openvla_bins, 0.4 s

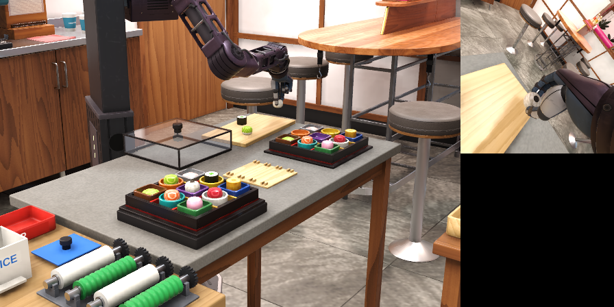R 162 -179 2152, 1 95 32, 30 -31 90, 28, tips 13 19 104, 20 60 105, 5 60 105, -8 34 52, -18 34 47. Base. Camera 607, -1 -95 -32

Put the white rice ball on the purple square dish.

158 150 51 129 136 130 43 128 128 128 128 128 128 128 128 128 128 128 128 128 128 128 128 128 128
